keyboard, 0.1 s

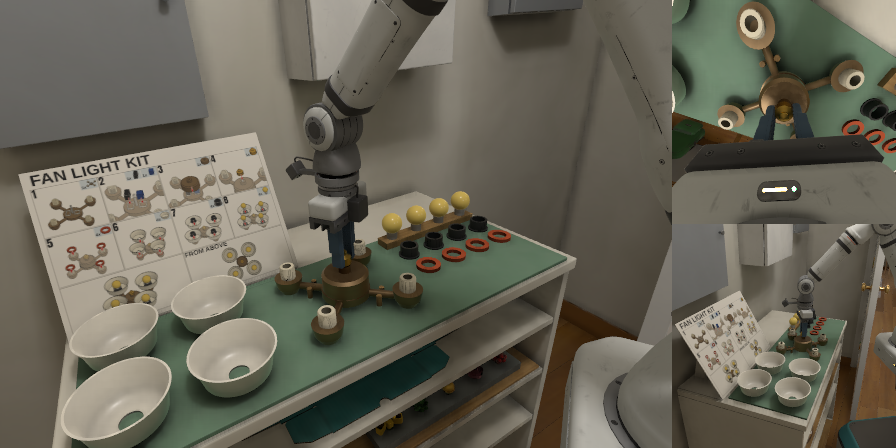R -12 335 575, 0 100 0, 51 0 86, 24. Base. Camera 429, -3 43 90, 100 7 0

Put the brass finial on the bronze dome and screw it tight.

> z15
